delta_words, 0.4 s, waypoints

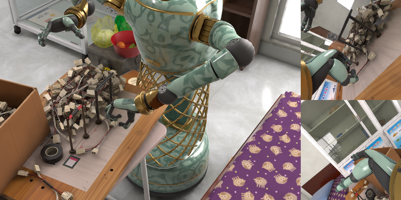R -219 532 882, 32 4 -95, -95 -4 -32, 81, tips 13 -10 103, 18 89 104, 3 90 105. L -84 777 815, -36 92 -13, 88 29 -37, 8, tips 14 -24 90, 15 -54 91, 5 -36 62. Camera 855, 2 64 77, 100 -2 0

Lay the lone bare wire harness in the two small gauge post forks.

R left 2 down 1 away 1 tipaway 0 L left 34 down 47 near 4 tipaway 7 cw 2 tipright 20 open 1t500501500i500500500m500499500
